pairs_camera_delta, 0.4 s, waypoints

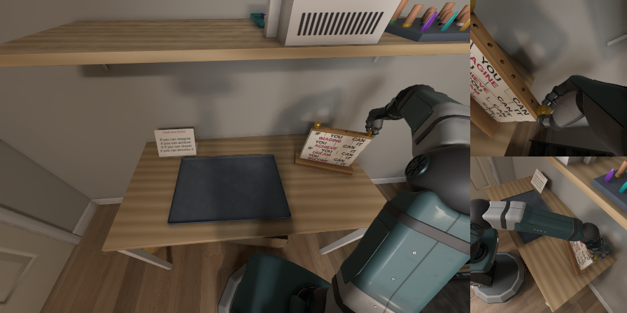R 581 -107 666, 29 68 68, 21 -73 65, 19, tips 15 28 125, 22 64 126, 4 62 126. Base. Head 26 49. Camera 1437, 0 -66 -75

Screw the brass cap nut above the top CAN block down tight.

position x=+0 y=+1 z=+0 grip=-18 thumb thumb_x=+4 thumb_y=+34 thumb_z=-15 index index_x=-2 index_y=-22 index_z=-11 middle middle_x=+1 middle_y=-8 middle_z=-5 | base forward=+0 left=+0 turn_left=+0.0
